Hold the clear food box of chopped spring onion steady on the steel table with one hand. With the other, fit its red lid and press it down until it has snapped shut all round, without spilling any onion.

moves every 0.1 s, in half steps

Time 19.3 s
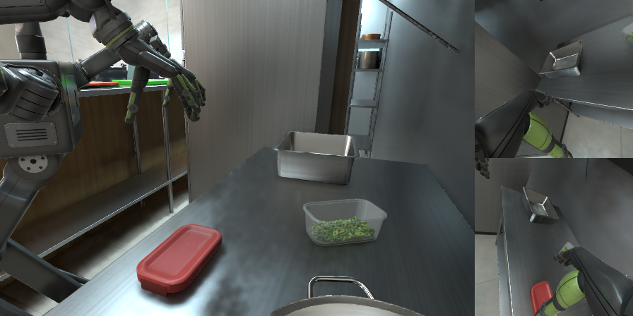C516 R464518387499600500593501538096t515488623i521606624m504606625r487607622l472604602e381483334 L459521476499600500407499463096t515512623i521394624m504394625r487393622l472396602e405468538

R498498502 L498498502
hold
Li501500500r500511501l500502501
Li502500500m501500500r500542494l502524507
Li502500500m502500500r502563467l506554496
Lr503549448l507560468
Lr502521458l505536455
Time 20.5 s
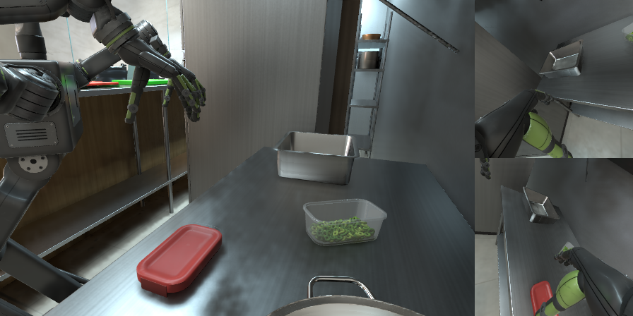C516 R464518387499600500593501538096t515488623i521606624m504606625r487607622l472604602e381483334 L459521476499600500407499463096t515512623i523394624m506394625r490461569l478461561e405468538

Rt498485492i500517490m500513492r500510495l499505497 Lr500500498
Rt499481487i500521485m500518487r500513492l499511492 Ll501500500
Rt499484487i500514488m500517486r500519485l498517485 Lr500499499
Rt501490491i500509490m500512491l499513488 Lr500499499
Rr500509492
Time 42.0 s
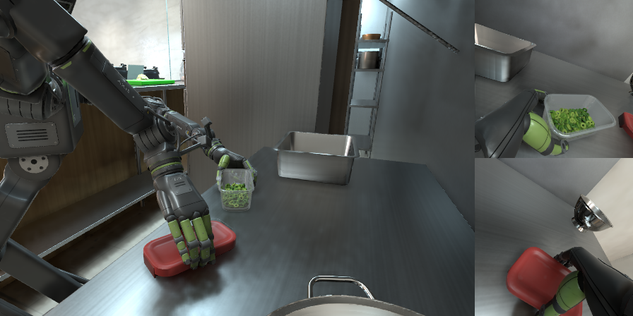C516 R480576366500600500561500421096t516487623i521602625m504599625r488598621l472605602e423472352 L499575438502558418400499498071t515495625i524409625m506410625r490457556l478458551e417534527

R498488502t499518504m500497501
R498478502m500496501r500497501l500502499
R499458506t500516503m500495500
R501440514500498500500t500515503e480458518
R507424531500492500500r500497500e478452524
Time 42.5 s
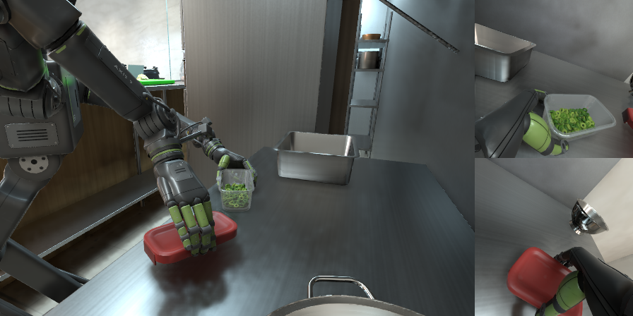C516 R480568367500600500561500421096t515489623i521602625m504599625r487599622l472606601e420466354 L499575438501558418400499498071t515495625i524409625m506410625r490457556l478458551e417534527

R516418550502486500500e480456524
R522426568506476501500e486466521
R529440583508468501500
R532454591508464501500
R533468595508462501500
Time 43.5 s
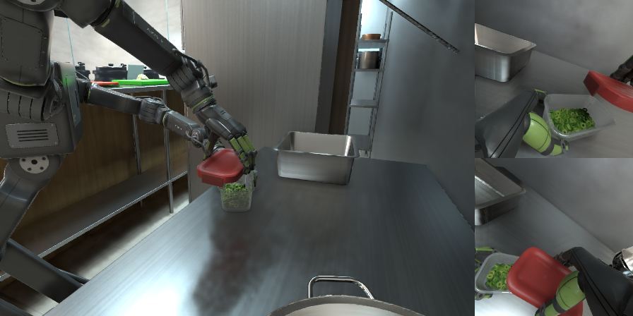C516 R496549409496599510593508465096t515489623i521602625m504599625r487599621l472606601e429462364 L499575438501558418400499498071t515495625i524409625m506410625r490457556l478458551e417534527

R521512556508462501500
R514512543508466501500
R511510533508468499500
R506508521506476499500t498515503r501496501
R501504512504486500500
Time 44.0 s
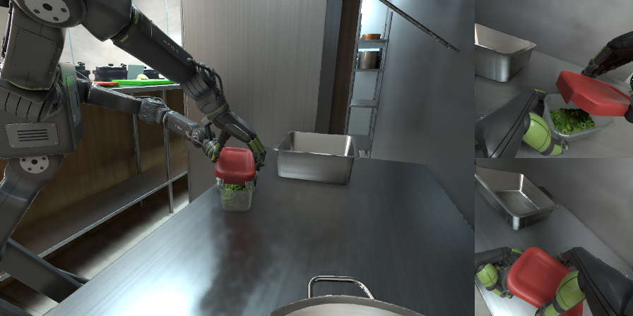C516 R501553422491598515600509499096t515489623i521602625m504599625r487599621l472606601e434467365 L499575438502558418400499498071t515495625i524409625m506410625r490457556l478458551e417534527

R499500506502494500500
R498498504
Rt499515503r500497500
hold
hold
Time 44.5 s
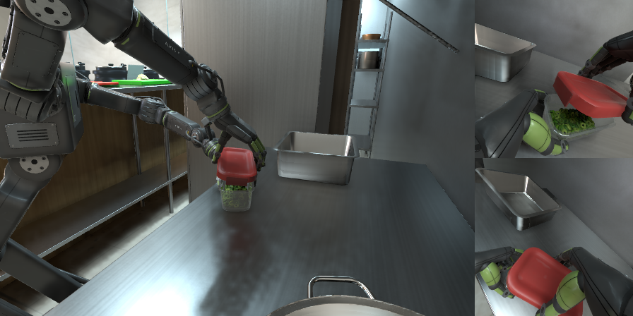C516 R501553423490598516600510502096t514489623i521602625m504599625r488599621l472606601e435468364 L499575438502558418400499498071t515495625i524409625m506410625r490457556l478458551e417534527

hold
hold
R496496502
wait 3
R502506504506500501500t500515503r500496501
R506516505510500499500
R504520504
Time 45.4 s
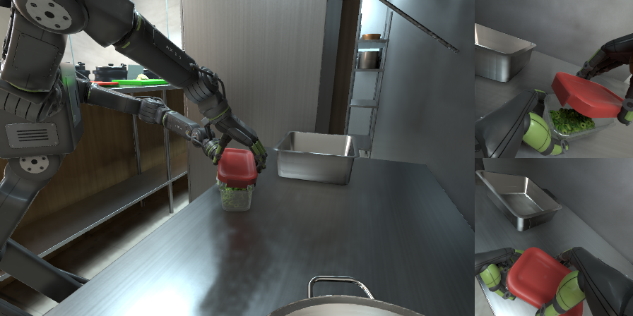C516 R502555424490598519600509502096t515489623i521602625m504599625r488599622l472606601e435470364 L499575438502558418400499498071t515495625i524409625m506410625r490457556l478458551e417534527

R500516502
R498518504
R496522504
R494516503
R491506505
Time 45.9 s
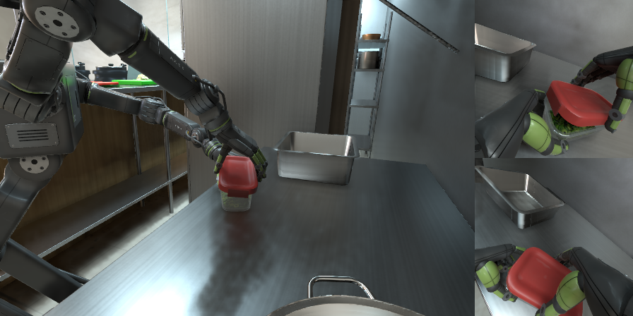C516 R502561424491598520600509502096t515489623i521602625m504599625r487599622l472606601e438472365 L499575438502558418400499498071t515495625i524409625m506410625r490457556l478458551e417534527

R489500509
R487498511
R489500507499502494500
R491504505495502488500e505498507
R493508505493502489500e511498513
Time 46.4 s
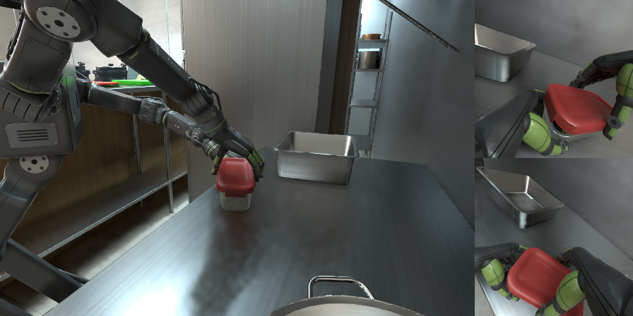C516 R501562426495598518600505501096t515489623i521602625m504599625r487599622l472606601e438472365 L499575438501558418400500498071t514496625i524409625m506410625r490457556l478458551e417534527

R497510508491500491500e514500519 Lt503488500
R497510508488500495500
R497510506486500499500
R498508504488500499500
R496508502490498497500
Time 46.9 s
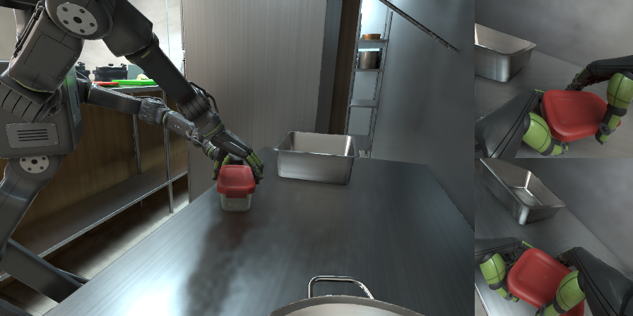C516 R501565427499600508600500501096t515489623i521602626m504599625r487599622l472606601e442471371 L499575438501558418400499498071t515496625i524409625m506410625r490457556l478458551e417534527

hold
R496502502498500500500
hold
Rt501515503i499495501m501496500r500497501
Rt502520504i499492502m501495500
R496500500t502536503i499484503m501490500r500495501l500499501
Rt502546502i500478504m501488500r501494501
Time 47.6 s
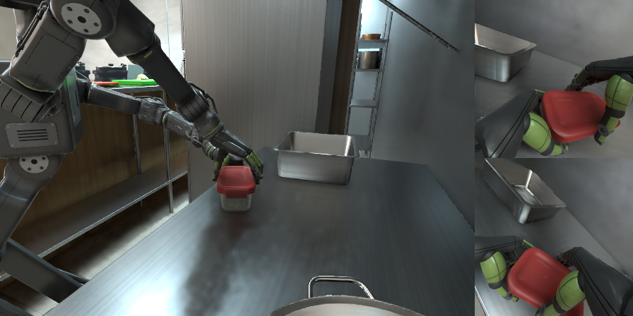C516 R501565427501600505600499501096t515489623i520602625m504598625r487599622l472606601e442470372 L499575438502558418400500498071t515496625i523409625m506410625r490457556l478458551e417534527

R496506502500500500500t502547501m501487500l500498501
R496512502t502550501i500475502m500484499l500497502
R496518500l500499501
R496522500
R496526500l500498501
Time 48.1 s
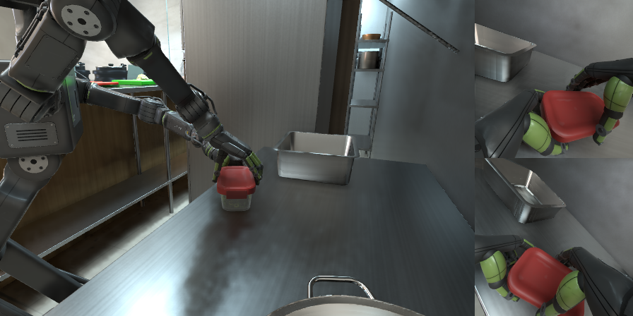C516 R501566427501600505600498501094t514489623i520598626m503598625r488599622l472603603e443471372 L499575438502558418400500498071t515495625i523408625m506409625r490457556l478458551e417534527

R496528500t502551501i500476502r500495500l500498501
R496528500l500497502
R496530500l500497502
Rr500494501 Lt501490500i501508501m500506500
R496526498
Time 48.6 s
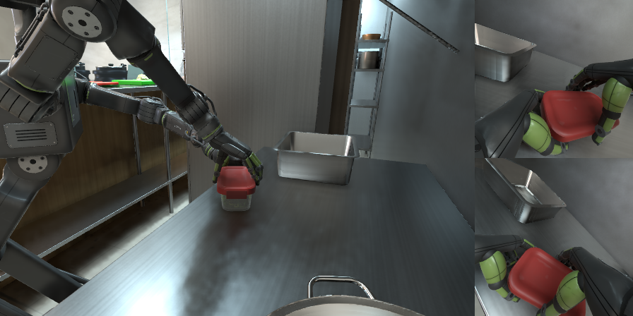C516 R501566427502600505600498501094t513489623i520598626m503598624r487598621l473597606e443472373 L499575438502558418400500497071t515495625i523408625m505409625r490457556l478458551e417534526

R496520498r501493501l500497501
R496510498
R496502500r501494501l499497501
R496496500
R496490500m501484500l499501500
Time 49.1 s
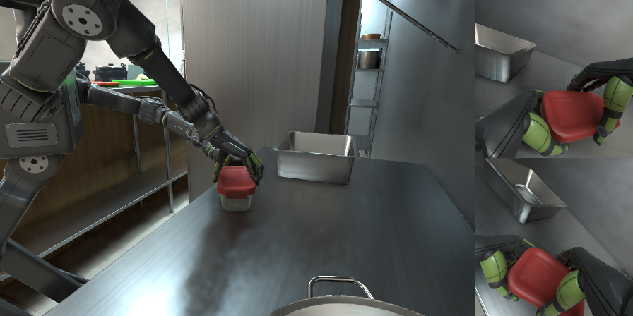C516 R501566427501600505600499501093t515490624i520598626m503598625r488599622l473593608e442471372 L500575438502558418400499497071t515495625i524409626m506410625r490457556l478458551e417534527

R496486502
R496484502
Rt501549501i500474502m501482500l500498501
hold
hold
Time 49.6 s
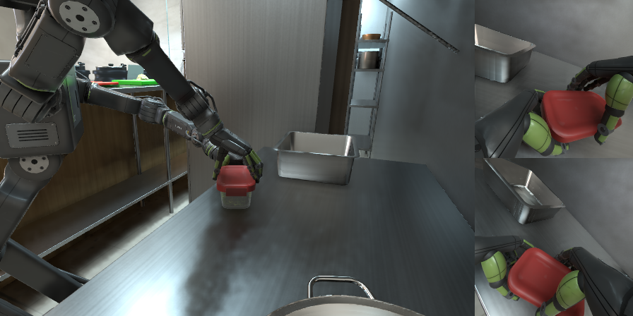C516 R501564426501600505600499501093t515490624i521599626m503599625r488599622l474594607e442470372 L499575438502557418400500498071t516496625i525409626m506410625r490457556l478458551e417534527

hold
R498500502t500549501 L494504501
R498506502t499537503i500480502m501487500r500495501 L494504503t500491500i499504500m500503500
Rt500512502i500494501m500496500r500498500l500499500 Lt500497500i500502500m500501500
R498496502t500499499i500501500m500501500r500501500l500501500 Lt500501500i500499500m500499500
Rt500497498i500503500m500503500r500503500l500503499 Lt500503500i500497500m500497500
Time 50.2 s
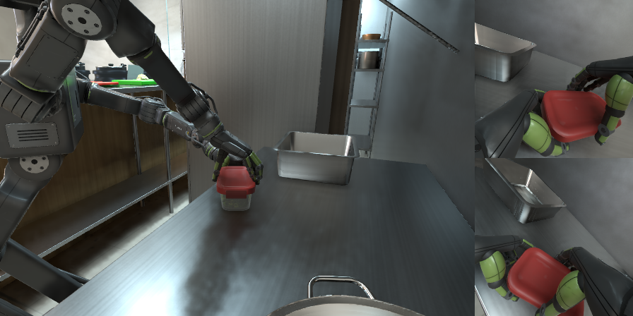C516 R501565427501600505600499501096t515489623i521600625m503599625r488599622l474592608e442471372 L499575438502558418400500498073t516497624i525408626m506409625r490457556l478458551e417534527

Rt500496497i500504499m500505500r500506500l500503499 Lt500505500i500495500m500495500
Rt500488493i500514492m500518493r500517493l499520488 Lt500513499i500488499m500488500r500502504l500501504
R496496500t499488494i500513493m500515494 L496494502t499511499i499492500l500501503
R496486500t500494497i500512493l499513491 L495494508i499496500r500502506l501502506
R496472498i500505497l499506496e489498485 L496492518l500501503
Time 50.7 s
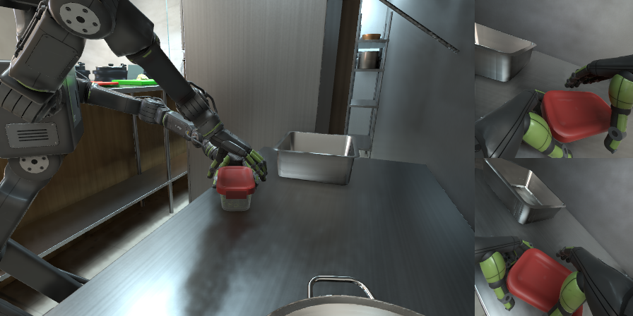C516 R501564427501600505600499501096t515476616i521615618m503616619r488617615l473611597e441470372 L499575439502558418400499498096t515510624i524397625m506397625r490459560l478460555e417534528

R493450491e477496470 L495488536r500500504l500500503
R490430481e461486462 L493482550r500500502l500500502
R485414463l499501499 L493470558r500500502
R481412446 L493458560m501500500r500500502l501500501
R476420434 L493448552l501500501
